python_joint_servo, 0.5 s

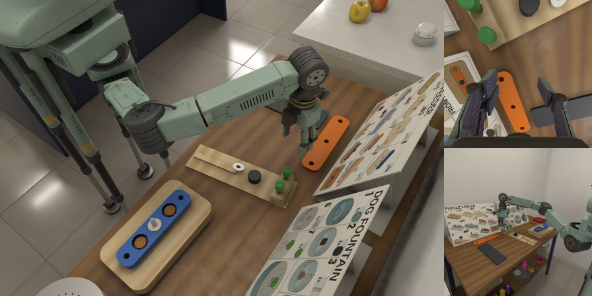R joints 29 109 -82 81 -71 101 -18, 767 136 960, -1 0 -100, -95 30 1, 63. Torso joints 588. Base. Camera 993 -408 1689, -41 45 -80, 80 59 -8
arm.servo_j([0.504, 1.906, -1.433, 1.407, -1.248, 1.758, -0.307])
arm.gripper.move(0.063)
torso.move(0.588)
base.move(0.000, 0.000, 0.000)

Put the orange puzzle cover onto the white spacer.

arm.servo_j([0.153, 1.853, -1.524, 1.043, -1.343, 1.750, -0.632])
